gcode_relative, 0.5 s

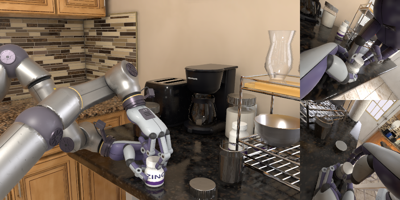R 572 35 73, 1 0 -100, 26 -97 0, 43, tips 16 18 137, 25 77 138, 5 76 138, -11 28 71. L 571 44 29, 16 -89 -42, -98 -17 -1, 46, tips 16 -20 137, 25 -82 138, 6 -83 138, -11 -28 71. Camera 253 -624 413, 41 88 -23, 91 -42 0

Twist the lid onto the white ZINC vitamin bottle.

T1 G91 G1 X0.0 Y0.0 Z0.0 A0.0 B0.0 C0.0 S53.5
T1 M100 (thumb) 0.8 0.4 0.1
T1 M100 (index) 0.6 5.1 0.0
T1 M100 (middle) 0.0 6.1 0.0
T1 M100 (ring) 0.1 2.4 13.3
T2 G91 G1 X0.0 Y0.0 Z0.0 A0.0 B0.0 C0.0 S31.3
